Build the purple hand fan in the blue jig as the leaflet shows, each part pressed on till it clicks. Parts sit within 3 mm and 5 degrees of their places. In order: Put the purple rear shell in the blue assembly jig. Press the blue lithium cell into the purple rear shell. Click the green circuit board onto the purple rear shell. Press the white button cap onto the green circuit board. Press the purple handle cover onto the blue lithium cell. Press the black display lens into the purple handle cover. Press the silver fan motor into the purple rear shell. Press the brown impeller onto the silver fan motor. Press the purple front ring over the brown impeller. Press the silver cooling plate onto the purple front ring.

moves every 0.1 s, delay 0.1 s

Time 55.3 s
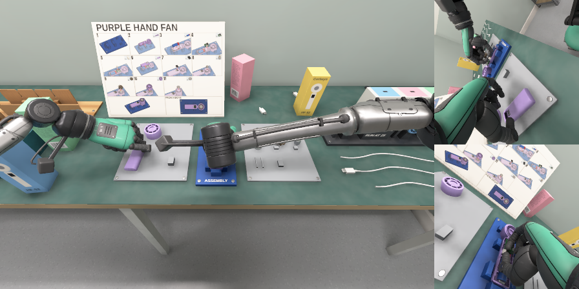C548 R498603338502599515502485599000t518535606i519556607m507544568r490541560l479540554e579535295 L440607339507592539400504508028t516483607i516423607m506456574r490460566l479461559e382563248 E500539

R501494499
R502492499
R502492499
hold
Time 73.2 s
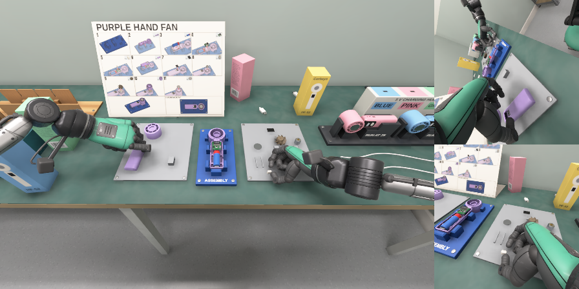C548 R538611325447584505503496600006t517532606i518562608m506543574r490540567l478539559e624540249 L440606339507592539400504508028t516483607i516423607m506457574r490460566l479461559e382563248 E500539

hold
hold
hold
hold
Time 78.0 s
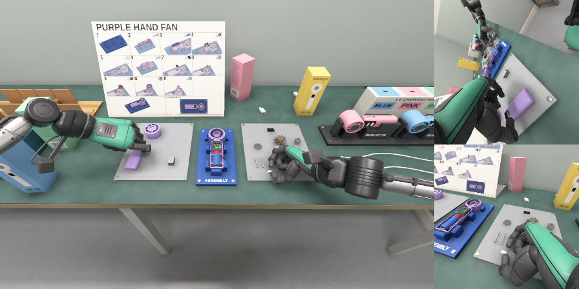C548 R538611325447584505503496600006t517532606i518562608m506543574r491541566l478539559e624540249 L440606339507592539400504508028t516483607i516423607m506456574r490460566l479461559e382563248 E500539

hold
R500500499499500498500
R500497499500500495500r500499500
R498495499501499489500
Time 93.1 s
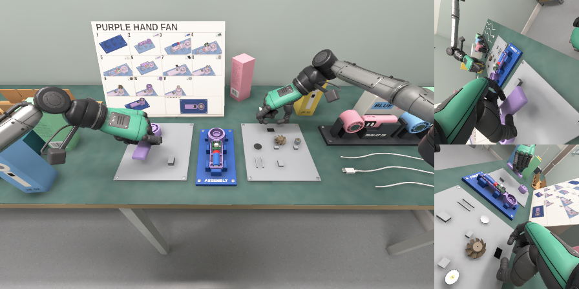C548 R546606368498600501400498496016t517525607i517569608m507543574r490540566l478539559e584543292 L456598338505592539400503506018t517477607i517432608m506455563r490457556l478458551e387566255 E500539

L554499498500497499500
L554500497500498500500
L553500497500498500500
L551500497501498500500
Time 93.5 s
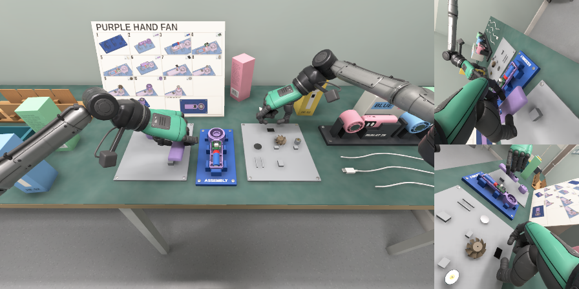C548 R546606368498600501400498496016t517525607i517569608m507543574r490540566l478539559e584543292 L479598337504592539400503502018t517477607i517432608m506455563r490457556l478458551e398572265 E500539

L547499498
L537499498500499499500
L525500498
L512500499
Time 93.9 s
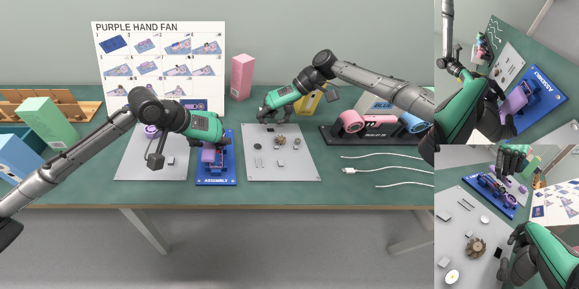C548 R545606368498600501400498496016t517525607i517569608m507543574r490540566l478539559e584543292 L497598337503592539400503500018t517477607i517432608m506455563r490457556l478458551e408576272 E500539

hold
hold
hold
hold
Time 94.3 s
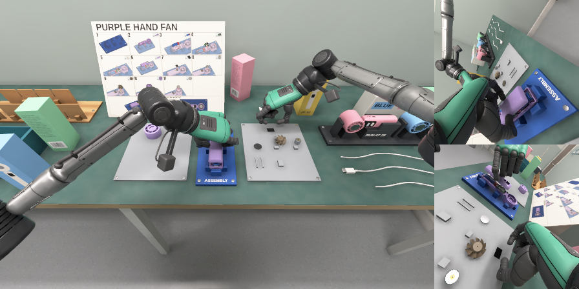C548 R546606368498600501400498496016t517525607i517569608m507543574r490540566l478539559e584543292 L499598337503592539400504500018t517477607i517432608m506455563r490457556l478458551e409576272 E500539

L501502499500499501500
L501505499500497502500
L501509500
L500511500500499501500
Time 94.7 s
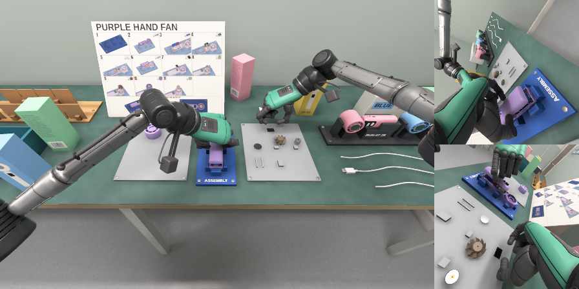C548 R546606368498600501400498496016t517525607i517569608m507543574r490540566l478539559e584543292 L500600337501592539400502497018t517477607i517432608m506455563r490457556l478458551e410577272 E500539

L500509499
L500506499
L500503500
hold
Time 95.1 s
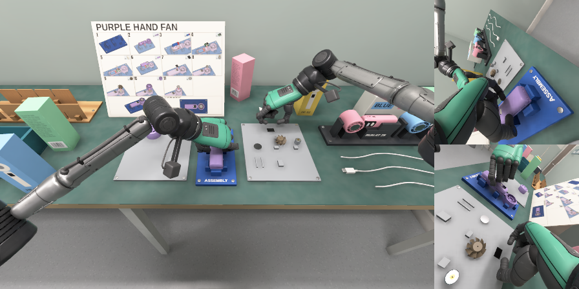C548 R546606368498600501400498496016t517525607i517569608m507543574r490540566l478539559e584543292 L500603336500592539400502497018t517477607i517432608m506455563r490457556l478458551e410577271 E500539

hold
L500499500t500494498i501506498
Lt501500500i500501500
Lt500501500i500499500
L500499500t500502500i500498500
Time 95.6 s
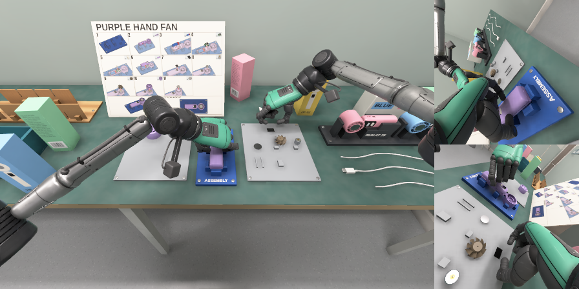C548 R546606368498600501400498496016t517525607i517569608m507543574r490540566l478539559e584543292 L500603336500592539400501497019t517477607i517432608m506455563r490457556l478458551e410577271 E500539

Lt499503500i500497500
Lt499504500i499495500m500500502r500501501l500501501
Lt499505500i499493500m500501506r500501502l500500503
Lr500502506l501502505
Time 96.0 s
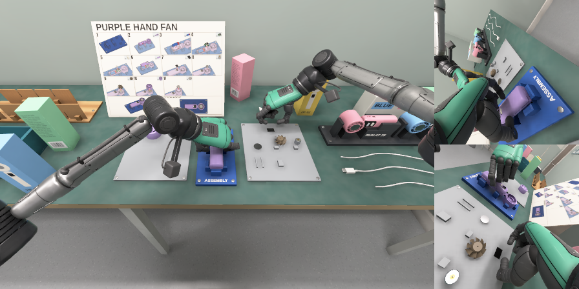C548 R546606368498600501400498496016t517525607i517569608m507543574r490540566l478539559e584543292 L500603337500592539400501497026t516482607i516426608m506456565r490458557l478459552e410577271 E500539

Lt500501499m500500506r500501504l500501503
L500499500m500500506r500501507l501502503
L500496500499499500500r500501505l501501503
L500494500496500499500r500501503l501501503
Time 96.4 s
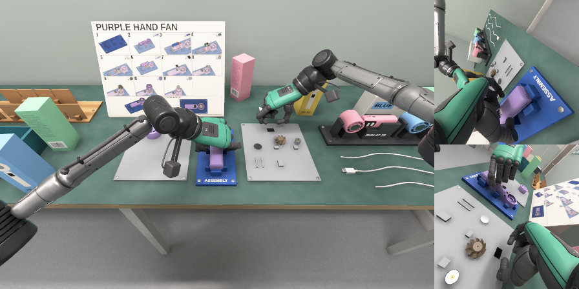C548 R546606368498600501400498496016t517525607i517569608m507543574r490540566l478539559e584543292 L500603337500592539400501496028t516483607i516423608m506456573r490460565l479461557e410577271 E500539

L500495500491500499500m500500501r500500501
L500497500487500499500r500500501l500500501
L500498501486500499500
L500498501485501499500l500500501
